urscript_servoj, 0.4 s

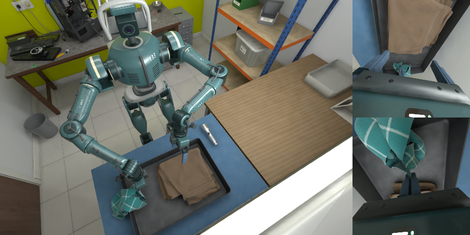R joints 81 38 -100 76 82 -67 -49, 564 -240 103, 13 0 -99, -99 0 -13, 3. L joints 89 19 -93 88 75 -67 -20, 542 -13 231, 33 -25 -91, 94 0 34, 110. Torso joints 470. Base. Camera 822 -127 1021, -50 21 -84, 44 89 -4
servoj([1.4083, 0.6627, -1.7527, 1.3212, 1.4268, -1.1700, -0.8601]) # right
rq_move(248) # right
servoj([1.5495, 0.3346, -1.6193, 1.5434, 1.3098, -1.1615, -0.3495]) # left
rq_move(0) # left
set_torso([0.470])
set_base([0.000, 0.000, 0.0000])

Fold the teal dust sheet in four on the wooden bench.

servoj([1.4230, 0.6712, -1.7433, 1.3336, 1.4332, -1.1898, -0.8603]) # right
rq_move(250) # right
servoj([1.5499, 0.3344, -1.6195, 1.5440, 1.3093, -1.1618, -0.3485]) # left
